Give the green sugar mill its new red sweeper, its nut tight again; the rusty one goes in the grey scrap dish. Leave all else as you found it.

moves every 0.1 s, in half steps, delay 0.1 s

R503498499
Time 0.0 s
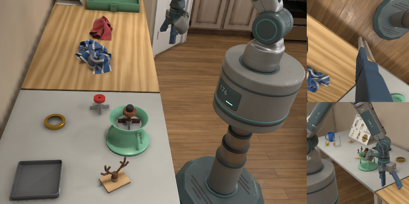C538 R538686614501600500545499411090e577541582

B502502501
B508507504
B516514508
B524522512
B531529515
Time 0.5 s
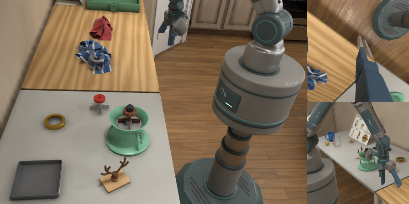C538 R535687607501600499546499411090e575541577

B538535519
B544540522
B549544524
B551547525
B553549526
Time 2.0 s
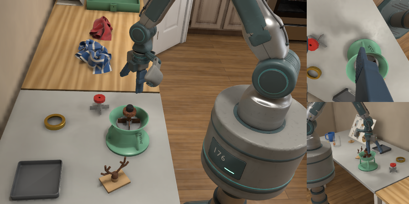C538 R501687502501600500564499423090e546541481

hold
hold
hold
hold
hold
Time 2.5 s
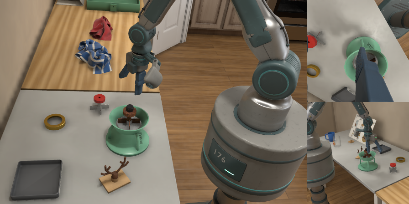C538 R500687500501600500565499424090e545541478

hold
hold
R500494496500518500500
R496488488501540503500
R492482478501568503500
R491480473499590502495
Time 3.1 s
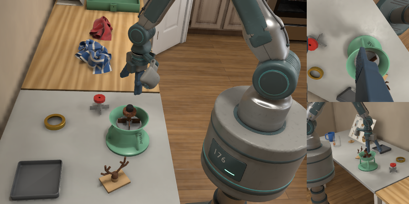C538 R500686499500600500554500416090e545541478

R489478469499604502500
R487480468500610500489
R488482466500612500500
R486484467499612502492
R487486468499612502500
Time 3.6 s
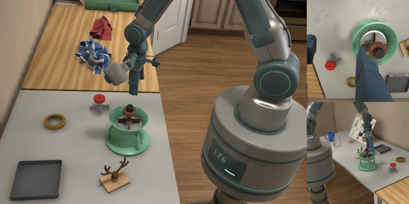C538 R496681492501600501469501405079e546538472

R487488468499612502490
R487490468499612502500
R486492467499612502490
R487496468499608502500
R490498472500598500496
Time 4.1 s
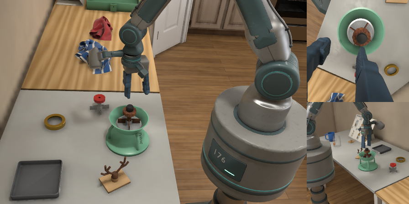C538 R492679484500600500404500473051e546538468

R495498478500574500500
R497498486500548500500
R500498493499524502500
hold
hold
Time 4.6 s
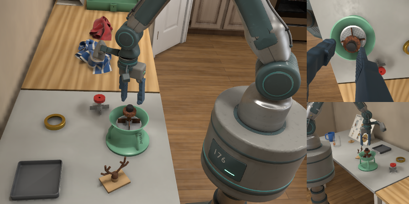C538 R490679479500600500405500531047e545538465

hold
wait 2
R506496499
R506494499
hold
hold
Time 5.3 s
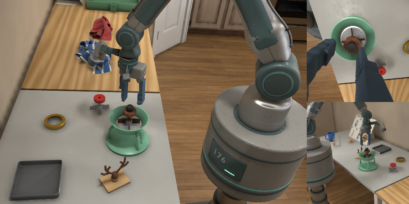C538 R490679479500600500405500531047e545538465

hold
R503518502
R504536505
R503546507
R502542504502500501491
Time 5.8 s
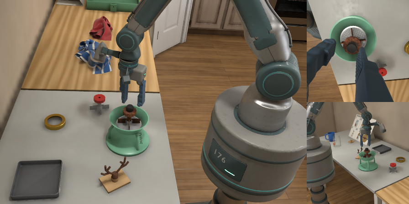C538 R490683479500600500405500531047e543539466

R506532499
R509522497
R508510498500500500500
hold
hold
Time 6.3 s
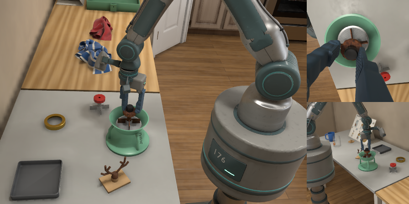C538 R491690480500600500405500531038e538544467

R506498499500500500462
hold
hold
hold
hold
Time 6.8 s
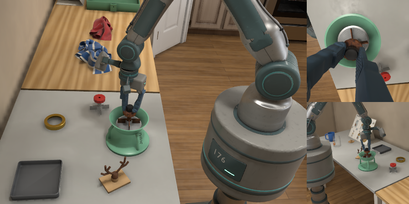C538 R491691480500600500405499531027e538543467

hold
R502498497500470500500
R503498492500436500500
R503498488501402498500
R506498487501384498500
R509498487499376497500
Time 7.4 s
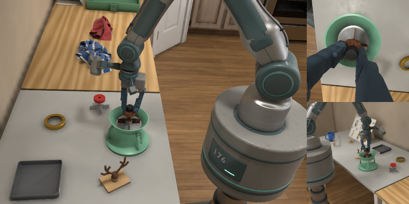C538 R491691478499600501400499493027e538543466

R510496488499374497500
R514496490499374497500
R515496491501374498500
R516496494501374498500
R517496496502374497500
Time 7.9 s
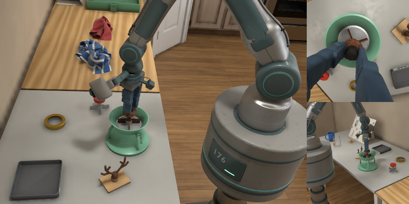C538 R493691476499600500461499408026e539542465

R516496501504374498500
R517496504503374499500
R515496507503374499500
R513496509503374499500
R510496511504374500500
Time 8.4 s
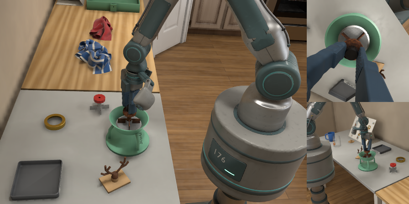C538 R497691476500600499565499424026e540542466

R509496513504374500500
R504496512504374500500
R501496513503374502500
R500496512503374502500
R498496511503376502500
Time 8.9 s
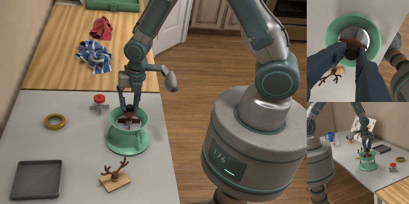C538 R498690479501600499597499524026e540542468

R496496507502392504500
R497496505501414503500
R499496502501450503500
hold
hold
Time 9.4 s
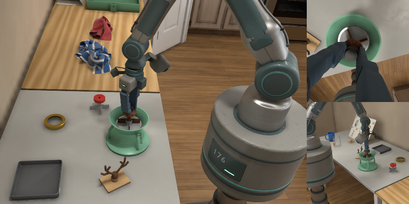C538 R496690482501600500548500588026e540542469

hold
R504496498499500502514
hold
hold
hold
R503498499
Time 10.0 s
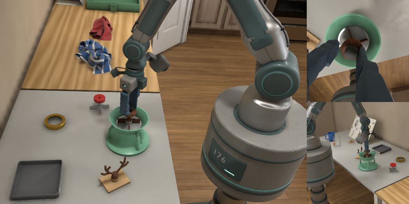C538 R496690482500600500547500588041e540542469

hold
R504498500500516500500
R511498502500546500500
R516496498500578500500
R515496491500602500500
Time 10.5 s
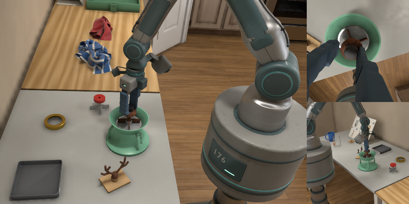C538 R497691482500600500558500581041e540542469

R511496486499616502500
R509498482497622501500
R505498482497622501500
R500498481498622499500
R496498481498622499500
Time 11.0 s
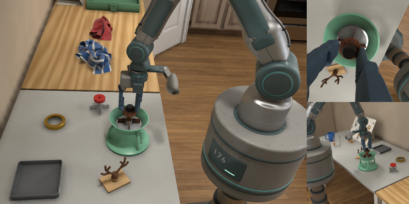C538 R499690478500600500600500496041e541541467

R493498481499622502500
R491498485499622502500
R489498488499622502500
R485496493497624501500
R483496496499622502500
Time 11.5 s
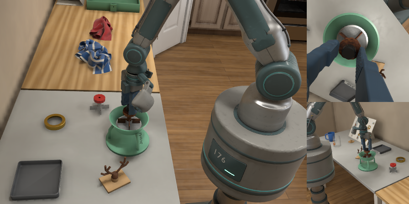C538 R496690474500600501544500410041e540542464

R483496501499622502500
R483498504499622502500
R486498507499622502500
R488498511499622502500
R492498516500622500500
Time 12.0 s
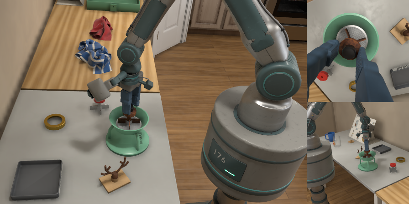C538 R492690475500600500441500419041e538543465

R494496517500622500500
R497496519502622501500
R502498518502622501500
R507498519502622501500
R511498516500622500500
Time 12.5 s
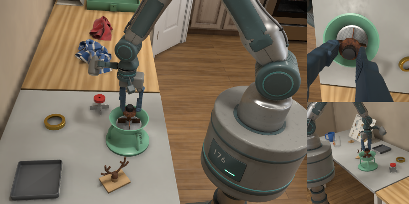C538 R490690479500600500401501513041e537544467

R513496513500612500500
R516496505500594500500
R514496500502564501460
R509498497502532501500
hold
